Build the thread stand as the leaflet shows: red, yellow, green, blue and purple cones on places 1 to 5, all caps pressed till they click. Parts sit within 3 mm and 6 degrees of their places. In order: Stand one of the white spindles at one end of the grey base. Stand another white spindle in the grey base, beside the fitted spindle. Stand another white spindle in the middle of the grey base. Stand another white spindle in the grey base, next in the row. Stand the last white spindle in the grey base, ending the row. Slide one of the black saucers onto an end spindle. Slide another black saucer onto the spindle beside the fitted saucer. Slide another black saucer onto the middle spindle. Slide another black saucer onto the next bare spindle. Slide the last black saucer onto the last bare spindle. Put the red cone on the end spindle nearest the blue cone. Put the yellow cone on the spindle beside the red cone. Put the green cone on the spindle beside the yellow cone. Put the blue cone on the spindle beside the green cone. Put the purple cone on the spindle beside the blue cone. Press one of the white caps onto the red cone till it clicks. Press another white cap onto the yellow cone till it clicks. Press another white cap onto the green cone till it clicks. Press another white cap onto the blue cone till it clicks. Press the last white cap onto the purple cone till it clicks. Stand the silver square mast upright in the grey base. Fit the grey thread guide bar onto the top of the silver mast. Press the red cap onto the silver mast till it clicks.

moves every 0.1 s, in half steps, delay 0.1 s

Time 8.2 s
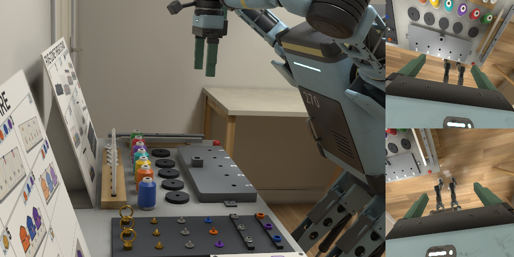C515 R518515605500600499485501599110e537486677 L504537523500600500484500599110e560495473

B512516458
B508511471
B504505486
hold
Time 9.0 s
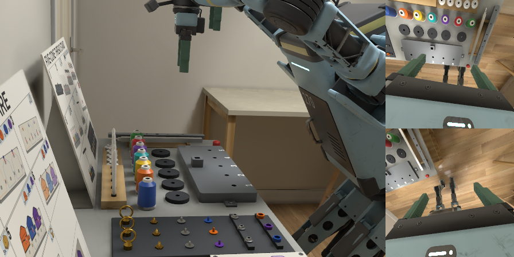C515 R518515610500600499494501600110e543486680 L496537530500600500494500600110e547495474

L484512486500500500460
L466524474500500500460
L449536458500498500460
L436546448500498500460
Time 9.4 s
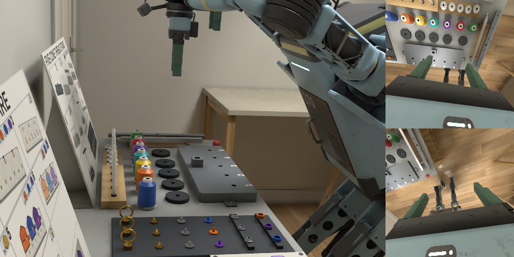C515 R518515610500600499494501600110e543486679 L491540525500600500494500600073e546497473

L431550443500498500460
L431550443
L430548445e478526516
L430548445
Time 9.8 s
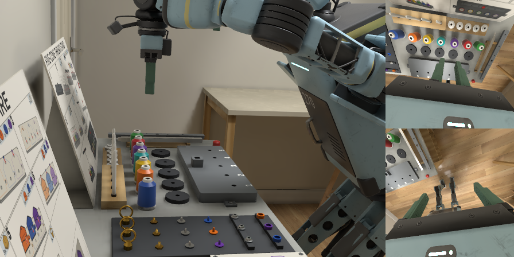C515 R518515610500600499494501600110e543486679 L476551513500600500492500600026e542505473

L435544449499498502500
L441542455
L458530466
L474518480
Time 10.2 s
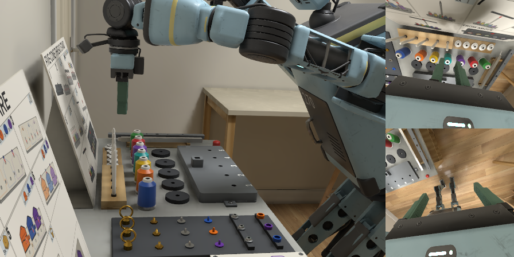C515 R518515610500600499494501600110e543486679 L462560502500600500491500600026e536511479

L483508488
L490506493
L495504498
hold
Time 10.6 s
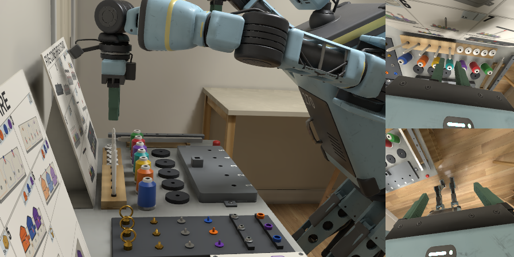C515 R518515610500600499494501600110e543486679 L459562499500600500492500600026e534514482

hold
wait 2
L500520500
L500544500501500498500
L500560500
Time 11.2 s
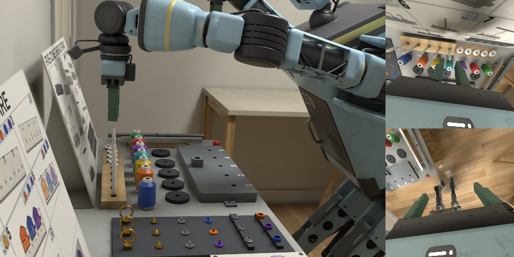C515 R518515610500600499494501600110e543486679 L459564499500600500492500600026e534515482

L500562500
L500548500
L502532501
L502520501
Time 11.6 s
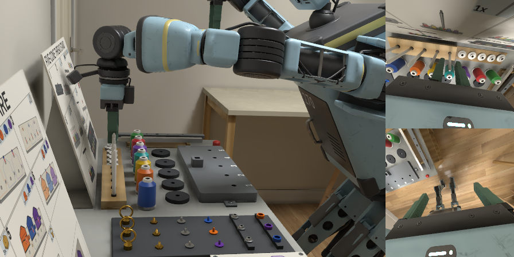C515 R518515610500600499494501600110e543486679 L459576499501600500492500600026e533521480

L500514500
hold
L500502500
L500500500500500500474
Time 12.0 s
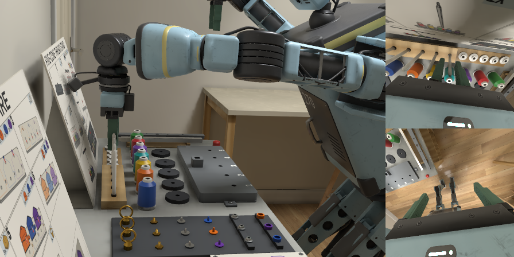C515 R518515610500600499494501600110e543486679 L459579499501600500491500600026e533522480

hold
hold
hold
L500496500
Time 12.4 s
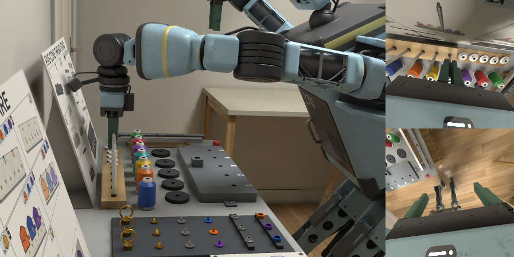C515 R518515610500600499494501600110e543486679 L459579499500600500491500600007e533522480

L500472500
L499444502
L499416502
L502400501
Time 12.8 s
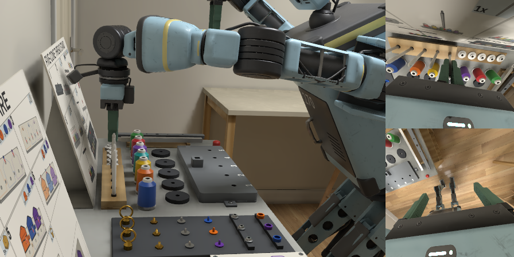C515 R518515610500600499494501600110e543486679 L459573499500600500491500600006e534519480

L507394499498496499500e507448518
L516402494498492499500e511450509
L541440487500486500500e529460465
L565482481500478500500
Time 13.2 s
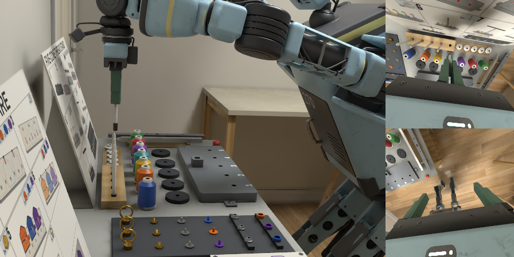C515 R518515610500600499494501600110e543486679 L461551499500600500489500599006e535509483

L573506478500470500500
L572518479501464498500
L574528480501462498500
L580532478501462498500
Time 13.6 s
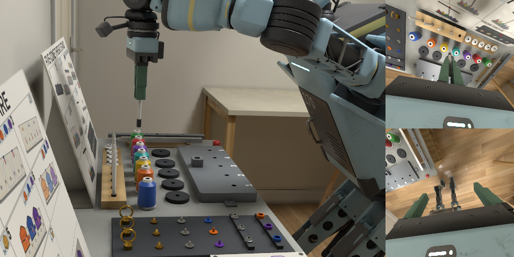C515 R518515610500600499494501600110e543486679 L476550495500600499468501595006e546506467

L585534476501462498500
L585534476500462500500e567514438
L585534476500462500500e566516444
L587534477501462498500e566520448
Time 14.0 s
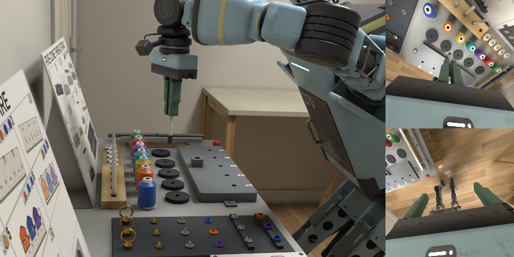C515 R518515610500600499494501600110e543486679 L496558490500600499439500579006e564510449

L585534476501462498500
L585534476500464500500
L582532477500464500500
L580530478501466498500
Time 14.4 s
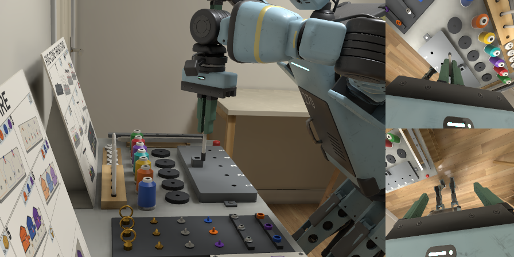C515 R518515610500600499494501600110e543486679 L512565485500600500422500562006e575514441

L562524484501472498500
L537516490501482498500
L519510495498490499500
L512510497
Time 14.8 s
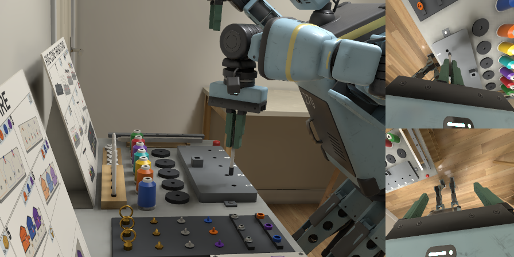C515 R518515610500600499494501600110e543486679 L526570482500600500410500544006e587521436

L508506497500498500500
hold
hold
hold
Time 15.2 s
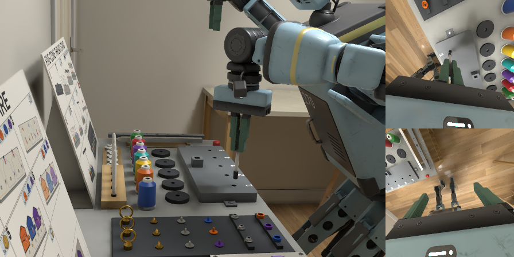C515 R518515610500600499494501600110e543486679 L528571481500600500409500542006e589522435

hold
L498512499
L498524499
L499526497
L498522499
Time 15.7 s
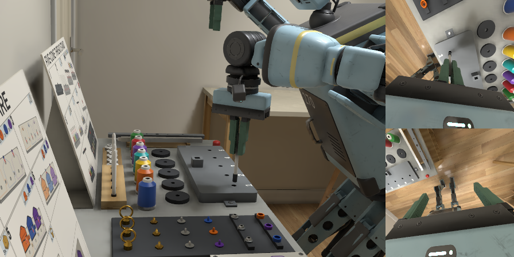C515 R518515610500600499494501600110e543486679 L527574481500600500409500542006e589523435

L500520500
L500518500
L500516500502500501500
L500512500
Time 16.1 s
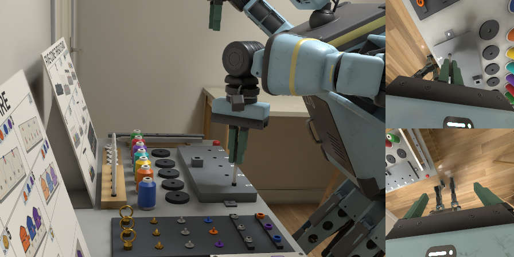C515 R518515610500600499494501600110e543486679 L527578481500600500409500542006e589524435

L500506500
hold
hold
L500500500
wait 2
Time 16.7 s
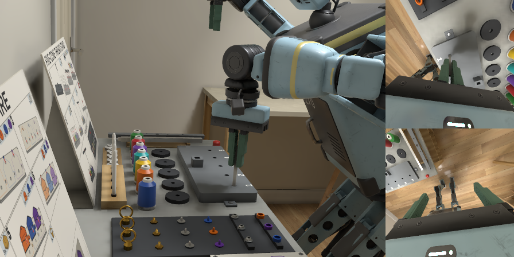C515 R518515610500600499494501600110e543486679 L527580481500600501409500542006e589525435

hold
L500500500500500500520
hold
hold
hold
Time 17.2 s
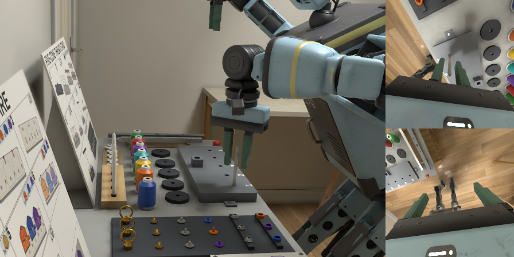C515 R518515610500600499494501600110e543486679 L527580481500600501409500542026e589525435

L500492500
L500470500
L493446501
L474428504
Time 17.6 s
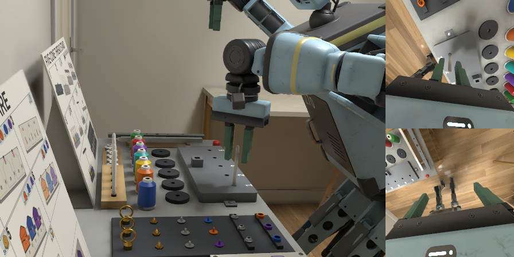C515 R518515610500600499494501600110e543486679 L527575481500600501409500542026e589524435

L450432509
L423460512e432458531
L402488514e422464538
L393498514e417474544
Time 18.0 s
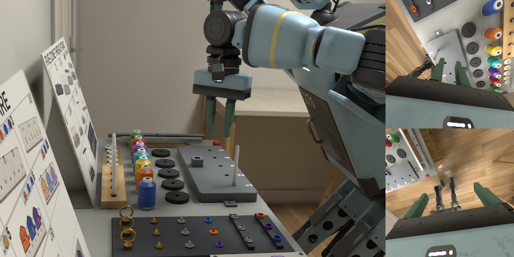C515 R518515610500600499494501600110e543486679 L514564483500600501409500542026e580517439

L393500514e419478550
L393498514
L395500515
L395500515
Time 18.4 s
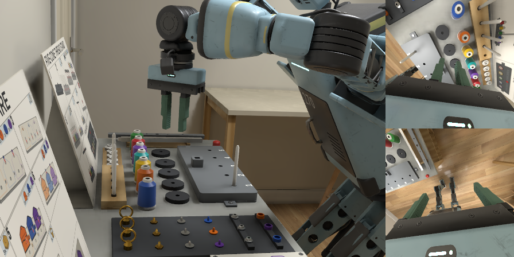C515 R518515610500600499494501600110e543486679 L491563486501600501409500542026e561512450

L396500513
L400500513
L416502511
L441502509
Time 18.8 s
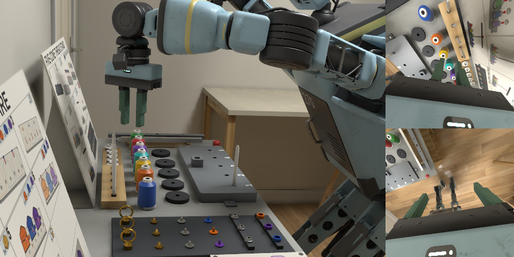C515 R518515610500600499494501600110e543486679 L467563489501600501409500542026e541513470

L463502504
L476500500
L485500500
hold
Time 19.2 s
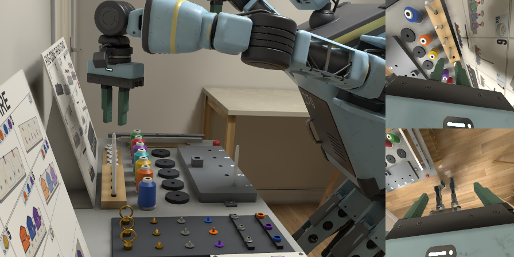C515 R518515610500600499494501600110e543486679 L461563489500600501409500542026e537514476

hold
hold
hold
hold
L503522499
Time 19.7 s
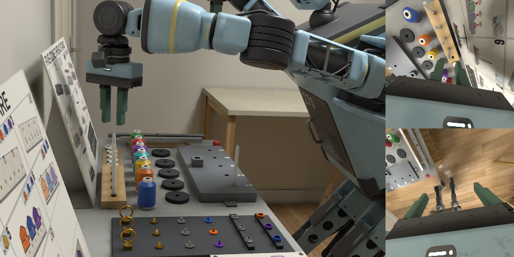C515 R518515610500600499494501600110e543486679 L461563489500600500409500542026e536515477

L503544497
L502560496e500516491
L500562500e499520493
L501548503
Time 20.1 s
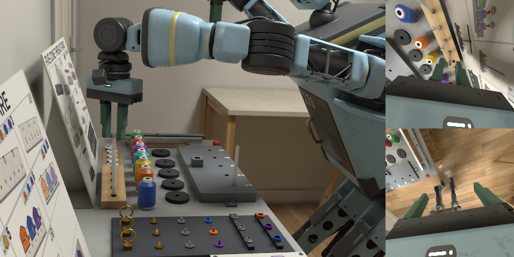C515 R518515610500600499494501600110e543486679 L461573489500600500409500542026e537517475

L502532501
L501518498
L501514498
hold
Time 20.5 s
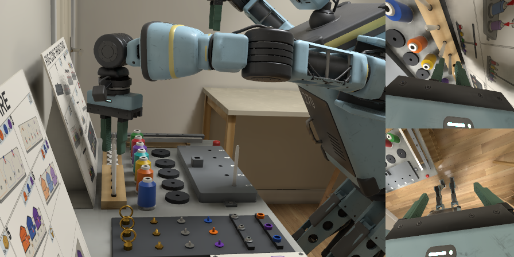C515 R518515610500600499494501600110e543486679 L461579489500600500409500542026e537521474

hold
L500500500498500499474
hold
hold
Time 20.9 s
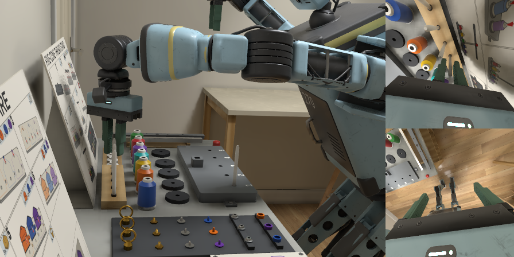C515 R518515610500600499494501600110e543486679 L461580489500600500409500542011e537521474

hold
L500496500
L500476500
L500450500
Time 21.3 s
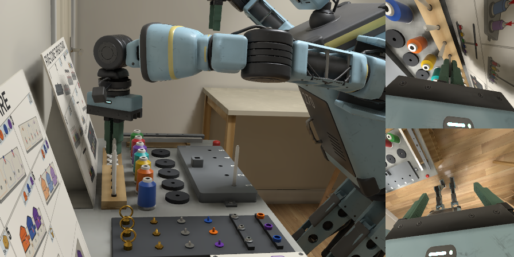C515 R518515610500600499494501600110e543486679 L461579489500600500409501542006e536521474

L499424502
L499406502
L499398502
L504406500
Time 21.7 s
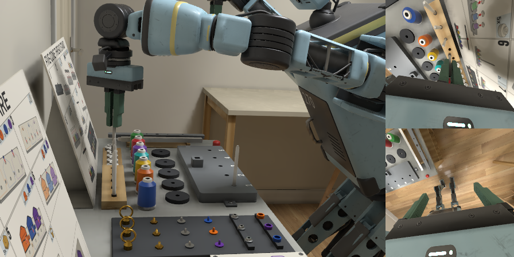C515 R518515610500600499494501600110e543486679 L461561489500600500409500542006e537515476

L530440502
L559476506e545472441
L578506506
L589526506
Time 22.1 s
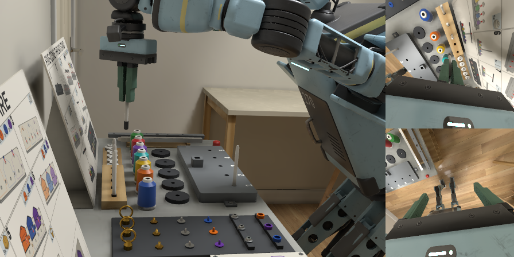C515 R518515610500600499494501600110e543486680 L470551490500600499409500542006e541507473

L594536509
L596536510
L596536510
L598538510e558518447
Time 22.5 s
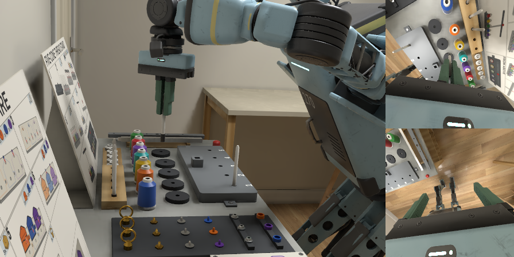C515 R518515610500600499494501600110e543486679 L490558492500600499409500542006e555509456

L598538510e558516453
L596538510e555518459
L592536510e554520462
L584532508
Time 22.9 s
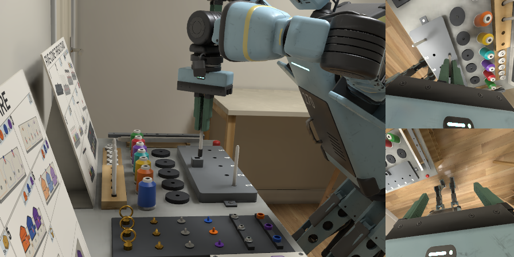C515 R518515610500600499494501600110e543486679 L511566495500600499409500542006e568512446

L565526507
L541520505
L523514503
L514510502
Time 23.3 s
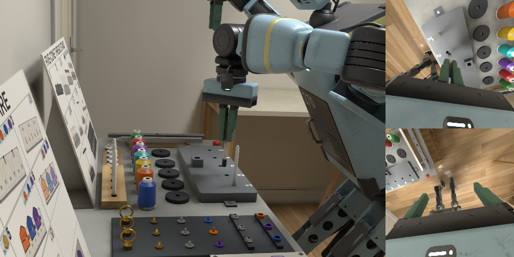C515 R518515610500600499494501600110e543486679 L523571496500600500409500542006e576516441

L508506501
hold
hold
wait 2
L501510498
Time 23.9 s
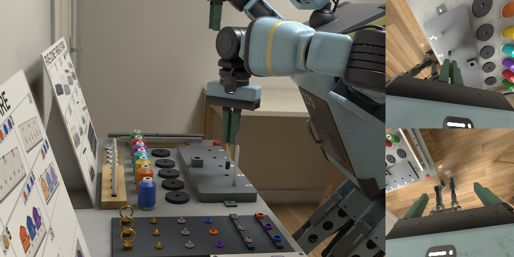C515 R518515610500600499494501600110e543486679 L524572496500600500409500542006e577517440

L501520498502500501500
L500524500
L500522500
L500520500
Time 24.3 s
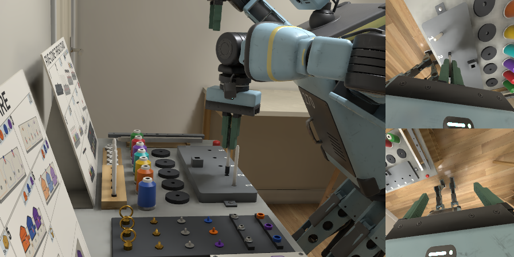C515 R518515610500600499494501600110e543486679 L525575496500600501409500542006e577519440

L500518500
L500516500
L500512500
hold
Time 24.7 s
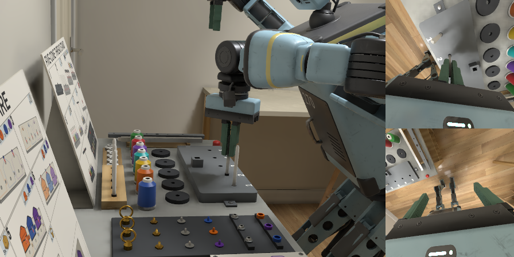C515 R518515610500600499494501600110e543486679 L525579496500600500409500542006e577520440

hold
hold
L500500500499500502520
hold
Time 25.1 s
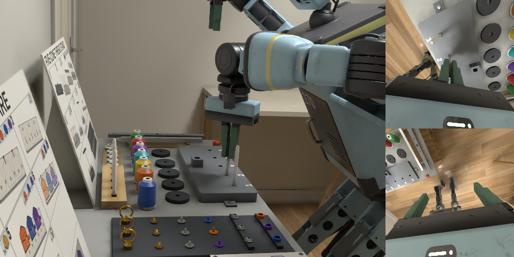C515 R518515610500600499494501600110e543486679 L524580496500600500409500542007e577521440

hold
hold
L500488500
L500464500e504482502
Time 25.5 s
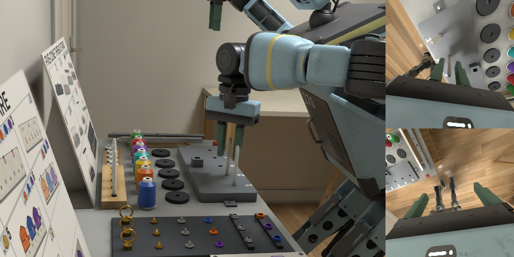C515 R518515610500600499494501600110e543486679 L525580496499600500409499542026e577521439

L492440499
L476424494
L449436486
L421466481
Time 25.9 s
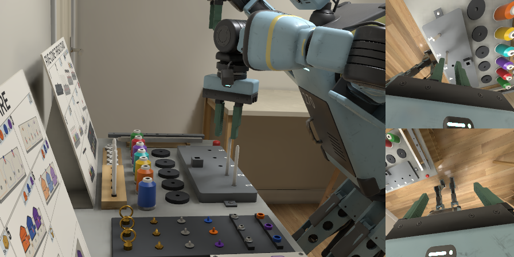C515 R518515610500600499494501600110e543486679 L521566495499600500409499542026e577516440

L404490475e450484530
L400498474e445486535
L398498473e444488539
L398500473500500500500e439494543
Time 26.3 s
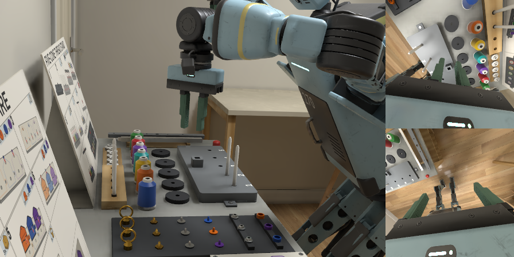C515 R518515610500600499494501600110e543486679 L500563490500600500409500542026e566512447

L398500473e437498549
L398500475e436500555
L402500474e434506561
L410500476e439506565
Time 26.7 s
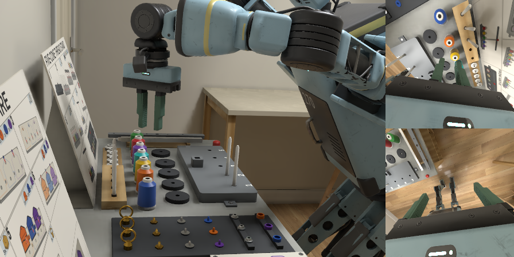C515 R518515610500600499494501600110e543486679 L478563483501600501409500542026e553512457

L427500481
L449500486
L469500491
L481502494
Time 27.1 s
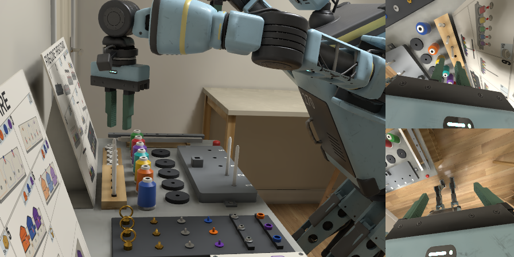C515 R518515610500600499494501600110e543486679 L464562480501600501409500542026e541513470

L488500497
hold
hold
hold
hold
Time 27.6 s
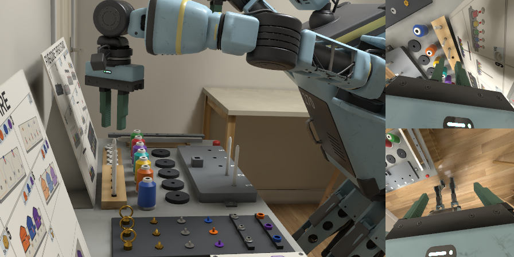C515 R518515610500600499494501600110e543486679 L462562479500600500409500542026e539514473

hold
L502522501
L502546501
L502560501498502499500
L500562500
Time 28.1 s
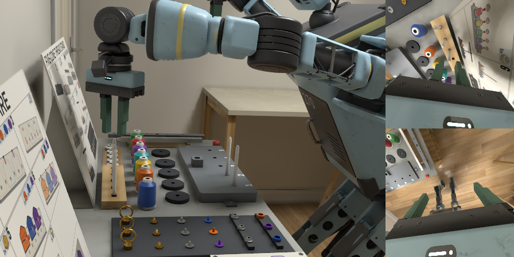C515 R518515610500600499494501600110e543486679 L463567479500600500409500542026e539516472

L500550500500500500500
L500532500
L502520501
L500514500
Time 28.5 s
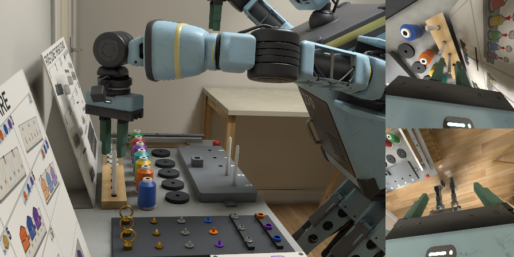C515 R518515610500600499494501600110e543486679 L463578479500600500409500542026e539521470

L500506500
hold
L500500500500500500474
hold
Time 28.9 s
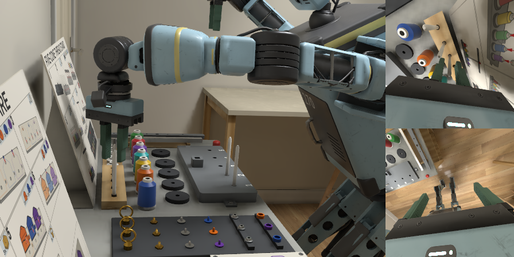C515 R518515610500600499494501600110e543486679 L463580479500600500409500542026e539522470

hold
hold
hold
hold
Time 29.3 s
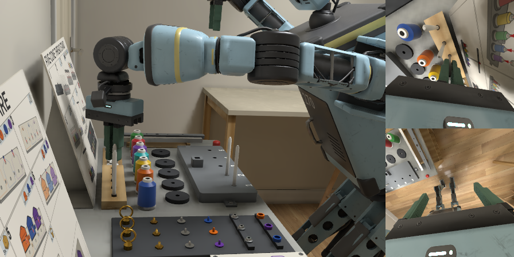C515 R518515610500600499494501600110e543486679 L463580479500600500409500542006e539522470

L500496500
L500476500
L500450500
L499424502
L501408503
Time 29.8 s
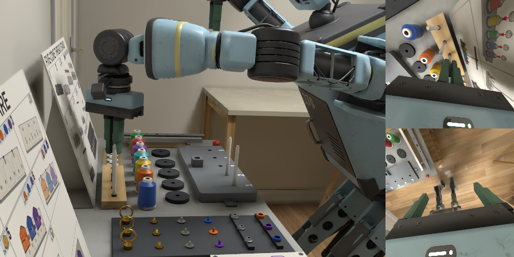C515 R518515610500600499494501600110e543486679 L463574479500600500409500542006e539519470

L504400502
L511406505
L533444519e526462481
L557484529
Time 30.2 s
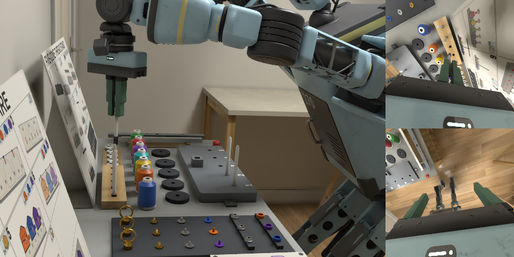C515 R518515610500600499494501600110e543486679 L464554480500600500409500542006e540511473

L572508534
L583520541
L586528547
L588530548
